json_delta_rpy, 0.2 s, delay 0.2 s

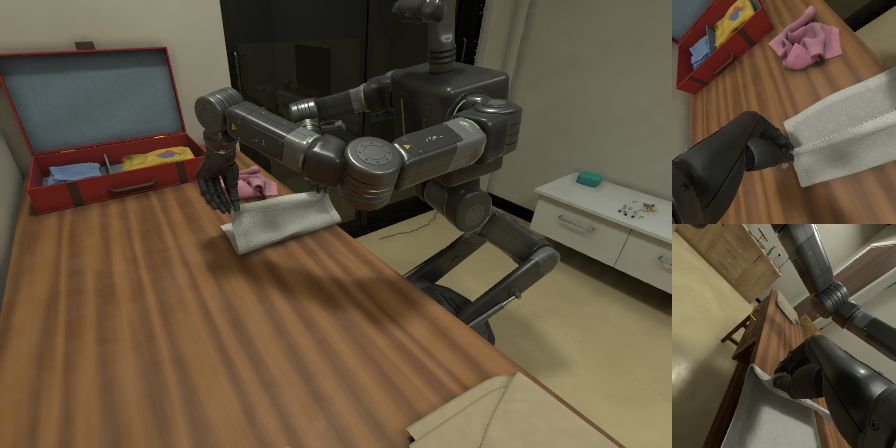R 378 22 83, 16 37 -91, -16 92 35, 0, tips 17 40 125, 22 54 126, 3 49 127, -13 47 121, -28 49 109. L 601 72 93, -13 29 -95, -39 87 32, 0, tips 16 -41 126, 22 -55 127, 4 -50 127, -12 -47 122, -27 -49 109. Base. Camera 617 836 471, -28 -82 -51, -95 32 0

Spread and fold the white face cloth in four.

{"right": {"position": {"x": 4.5, "y": -17.3, "z": -11.0}, "rotation": {"roll": 3.7, "pitch": 0.8, "yaw": 0.0}}, "left": {"position": {"x": 4.1, "y": -18.0, "z": -15.1}, "rotation": {"roll": 4.0, "pitch": 1.0, "yaw": 0.1}}}
